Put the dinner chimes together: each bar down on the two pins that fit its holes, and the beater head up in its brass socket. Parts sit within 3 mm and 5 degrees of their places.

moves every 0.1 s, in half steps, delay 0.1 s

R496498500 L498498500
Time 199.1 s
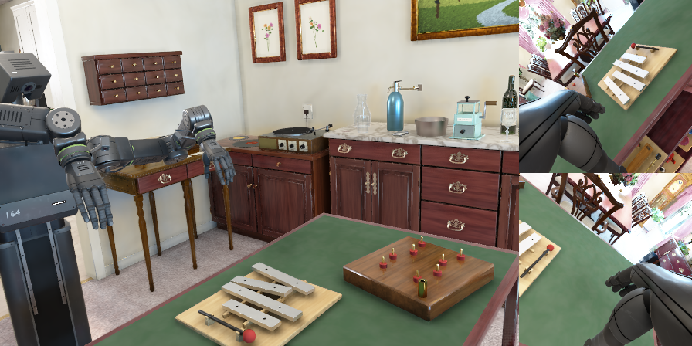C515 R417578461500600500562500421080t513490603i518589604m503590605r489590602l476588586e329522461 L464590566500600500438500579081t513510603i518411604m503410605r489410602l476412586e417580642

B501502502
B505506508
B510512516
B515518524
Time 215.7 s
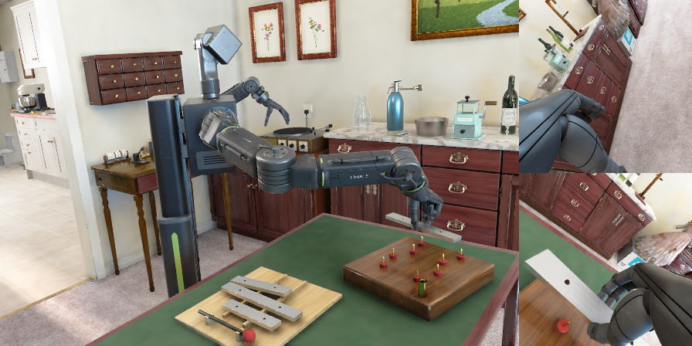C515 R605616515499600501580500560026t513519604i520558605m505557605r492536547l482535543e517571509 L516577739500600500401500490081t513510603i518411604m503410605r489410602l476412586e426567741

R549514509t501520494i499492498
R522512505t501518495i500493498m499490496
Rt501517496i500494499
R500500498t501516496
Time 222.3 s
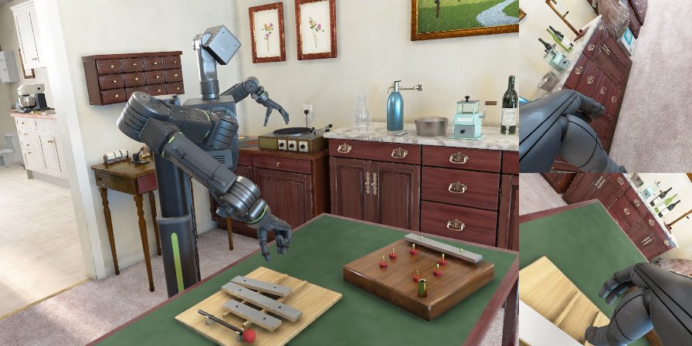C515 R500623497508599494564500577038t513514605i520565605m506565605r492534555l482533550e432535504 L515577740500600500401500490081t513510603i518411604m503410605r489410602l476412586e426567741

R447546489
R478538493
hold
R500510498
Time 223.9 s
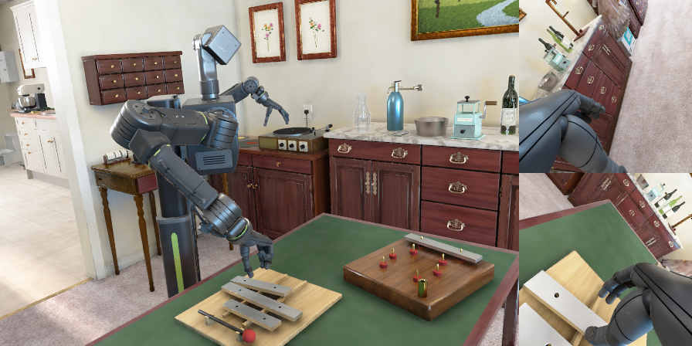C515 R494630496508599494563500578038t513514605i520565605m506565605r492534555l482533550e430538505 L515577740500600500401500490081t513510603i518411604m503410605r489410602l476412586e426567741

R500544500
R502546498
R500542500
R500534500
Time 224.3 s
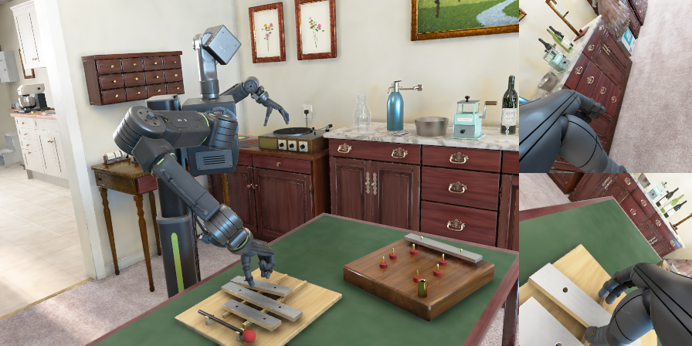C515 R494638496508600494563500578038t513514605i520565605m506565605r492534555l482533550e432543502 L515577739500600500401500490081t513510603i518411604m503410605r489410602l476412586e426567741

hold
hold
R500504500500500502500
Rm500501501
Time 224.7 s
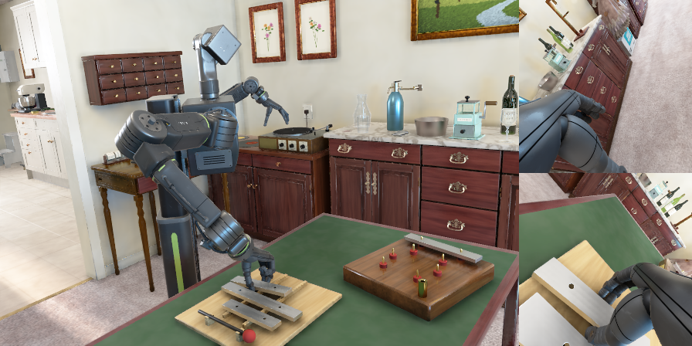C515 R494640496508599494563499578037t513514605i520565605m505564605r492534555l482533550e433544502 L515577740500600500401500490081t513510603i518411604m503410605r489410602l476412586e426567741

hold
Rt500503500i500497500m500499501
Rt500505500i500495500m500496501
Rt500505500i500495500
Rt500505500i500495500m500496501
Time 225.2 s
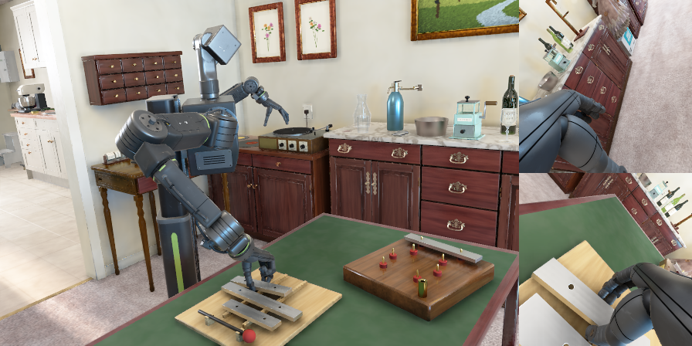C515 R494640496508600494563499578033t513516605i520562605m505563605r492534555l482533550e433544501 L515577740500600500401500490081t513510603i518411604m503410605r489410602l476412586e426567741

Rt500501500m500496500
Rt500499500i499500500m500495500
Rt500504499i499497499m500499500
Rt501514497i499493498m500496499r500500499l500500499
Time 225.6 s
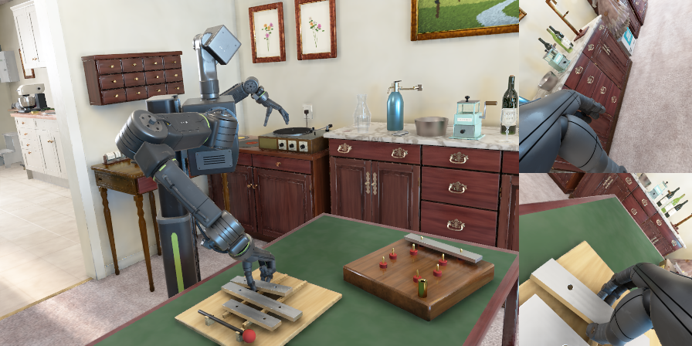C515 R494640496508600494563499578030t513518605i520560606m505561605r492534555l482533550e433544502 L515577740500600500401500490081t513510603i518411604m503410605r489410602l476412586e426567741

Rt502522494i499489498m500493498r500500497l500500498
Rt502523493i499488497m500491497l501500498
R498500498i499487497m500491498l501500498
R498488498r500500498l501500498
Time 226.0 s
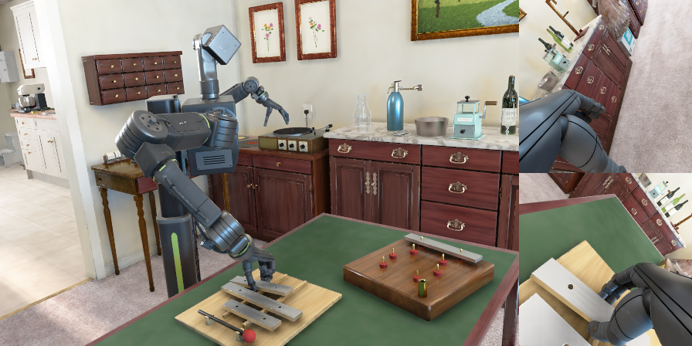C515 R494641496508600494563499578026t513521604i520559605m506560604r492534552l482533548e433544501 L515577740500600500401500490081t513510603i518411604m503410605r489410602l476412586e426567741

R498468498r500500498l500500498
R500438498m499490497r500500498l500500498
R504412500
R524398500500504502500t502520494m499491497r500500498l500500498e491440521
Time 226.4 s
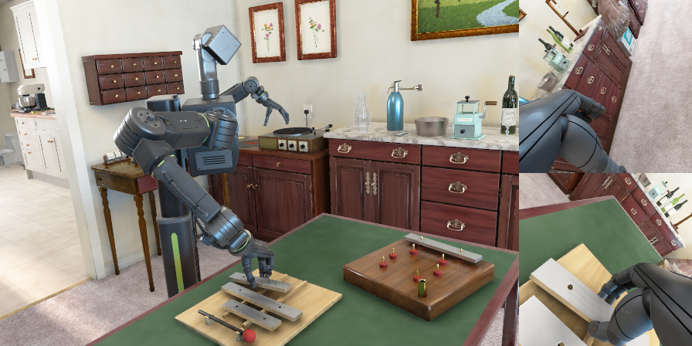C515 R494634496507600494563500578026t513521604i520559605m506560605r492534550l482533546e430539504 L515577739500600500401500490081t513510603i518411604m503410605r489410602l476412586e426567741

R550398499502508502500t502519494i498488497m499492497e513446509
R584422496504510502500t502518495i499489497m500493498r500501498l500501498e535474488
R610448495504512502500e552502470
R626472494504512502500
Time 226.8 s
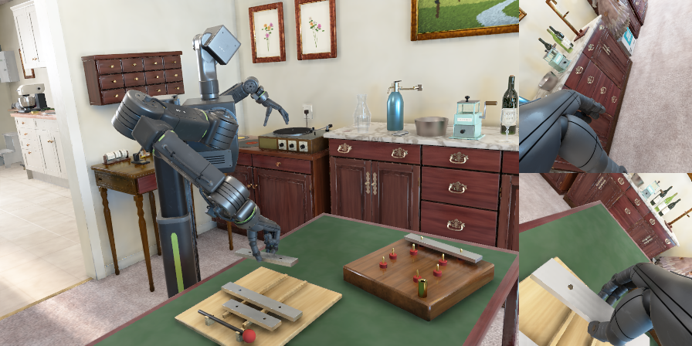C515 R501619495506600495566500575026t513521604i520559605m505560605r492534548l482534544e432533505 L515577740500600500401500490081t513510603i518411604m503410605r489410602l476412586e426567741

R632486493504512502500t502517495i498490497r499501499l500501499
R634494493504512500500
R634496495502512500500
R634498495502512500500t502518495r500501500
